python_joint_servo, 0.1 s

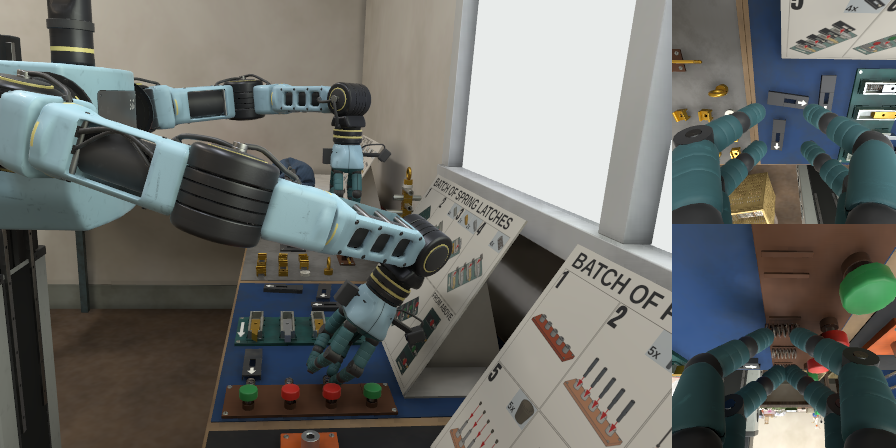R joints 79 31 -99 67 -74 101 -55, 441 -202 40, -56 -1 -83, 3 -100 0, 12, tips 19 -16 130, 19 13 131, -19 7 131, -19 -5 131. L joints 98 44 -93 94 -84 92 -41, 508 196 190, 0 0 -100, 0 -100 0, 30, tips 18 23 131, 19 -23 131, -19 -23 131, -19 23 131. Torso joints 664. Base. Camera 371 -888 419, 11 97 -24, 99 -10 4
right.servo_j([1.372, 0.535, -1.726, 1.163, -1.292, 1.756, -0.966])
right.gripper.move(0.012)
right.move_thumb(0.019, -0.016, 0.130)
right.move_index(0.019, 0.013, 0.131)
right.move_middle(-0.019, 0.007, 0.131)
right.move_ring(-0.019, -0.005, 0.131)
left.servo_j([1.712, 0.776, -1.630, 1.636, -1.469, 1.598, -0.711])
left.gripper.move(0.030)
left.move_thumb(0.018, 0.023, 0.131)
left.move_index(0.019, -0.023, 0.131)
left.move_middle(-0.019, -0.023, 0.131)
left.move_ring(-0.019, 0.023, 0.131)
torso.move(0.664)
base.move(0.000, 0.000, 0.000)

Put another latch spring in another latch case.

right.servo_j([1.410, 0.568, -1.705, 1.246, -1.278, 1.763, -0.905])
right.gripper.move(0.000)
right.move_thumb(0.019, -0.012, 0.129)
right.move_index(0.019, 0.006, 0.129)
right.move_middle(-0.019, 0.002, 0.129)
right.move_ring(-0.019, 0.001, 0.128)
left.servo_j([1.712, 0.777, -1.630, 1.637, -1.470, 1.598, -0.710])
left.move_middle(-0.019, -0.024, 0.131)
left.move_ring(-0.019, 0.023, 0.132)
